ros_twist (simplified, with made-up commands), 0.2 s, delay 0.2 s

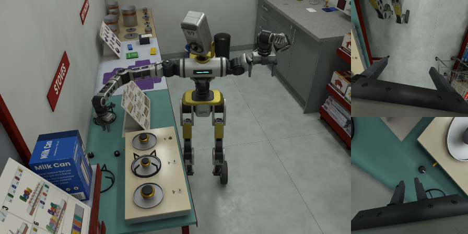R 400 -590 172, 0 1 -100, 40 92 1, 26. L 330 310 490, 0 0 -100, 0 100 0, 110. Base. Camera 1722 -16 1285, -79 -9 -61, -6 100 -6

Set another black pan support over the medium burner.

right_twist: {linear: {x: -0.151, y: -0.087, z: -0.026}, angular: {x: -0.01, y: 0.00, z: -1.36}}
right_gripper: {position: 0.026}
left_twist: {linear: {x: 0.000, y: 0.000, z: 0.000}, angular: {x: 0.00, y: 0.00, z: 0.00}}
left_gripper: {position: 0.110}
cmd_vel: {linear: {x: 0.000, y: 0.000}, angular: {z: 0.00}}
